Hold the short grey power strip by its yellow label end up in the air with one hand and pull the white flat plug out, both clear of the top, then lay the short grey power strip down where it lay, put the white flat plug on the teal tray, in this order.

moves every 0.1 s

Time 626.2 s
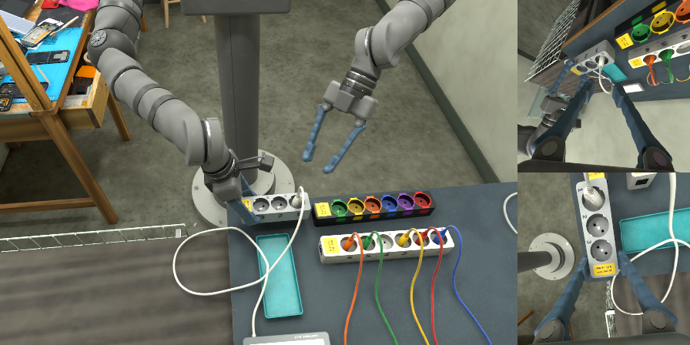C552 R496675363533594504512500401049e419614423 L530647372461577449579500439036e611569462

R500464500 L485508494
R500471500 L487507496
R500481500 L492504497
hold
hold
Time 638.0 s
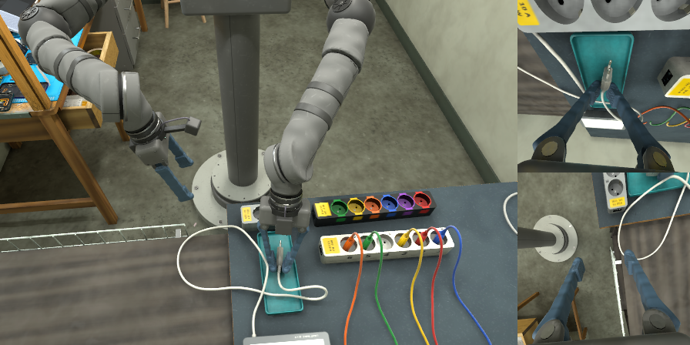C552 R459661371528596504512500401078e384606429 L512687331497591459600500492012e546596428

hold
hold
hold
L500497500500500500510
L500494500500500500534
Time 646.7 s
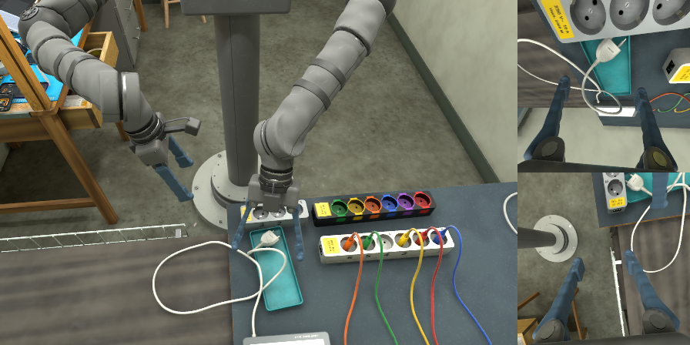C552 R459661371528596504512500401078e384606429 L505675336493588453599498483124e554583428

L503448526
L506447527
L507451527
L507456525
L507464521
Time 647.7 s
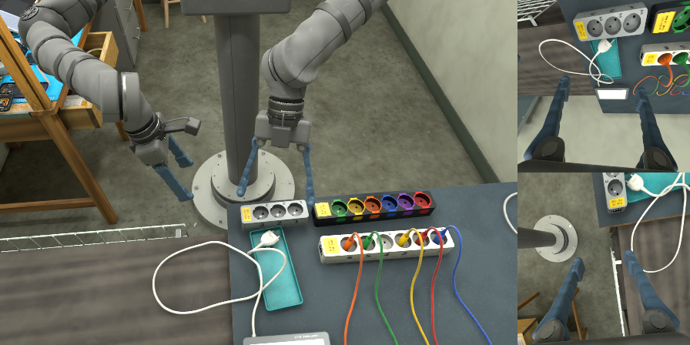C552 R459661371528596504512500401078e384606429 L508648351493588453598498483124e568559436

hold
hold
hold
hold
hold
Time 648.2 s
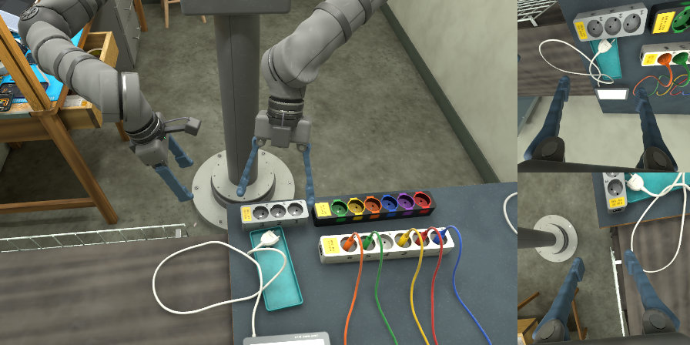C552 R459661371528596504512500401078e384606429 L508648351493588453598498483124e567559436

hold
hold
hold
hold
hold
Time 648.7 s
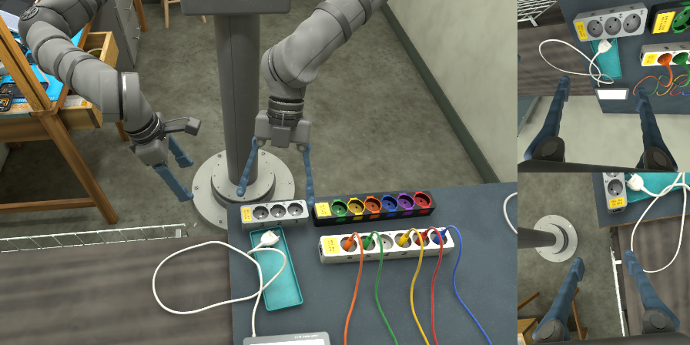C552 R459661371528596504512500401078e384606429 L508648351493588453598498483124e567559436

done
